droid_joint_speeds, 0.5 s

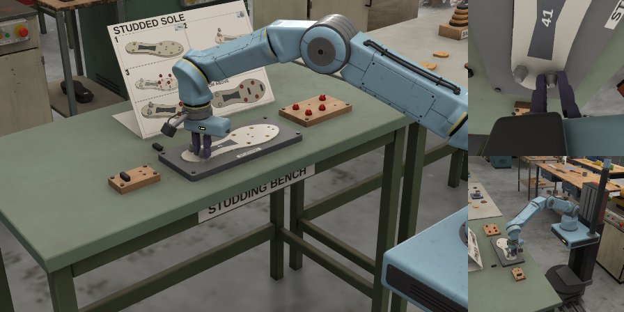R joints -25 60 0 55 -21 77 69, 679 282 919, 0 0 -100, -92 -39 0, 16. Torso joints 528. Base. Camera -480 1065 1608, 71 -54 -45, -62 -79 -3

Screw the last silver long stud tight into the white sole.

[-0.11, -0.01, -0.31, 0.03, 0.30, 0.00, 1.42, 1.00, 0.000, 0.000, 0.000, 0.000]
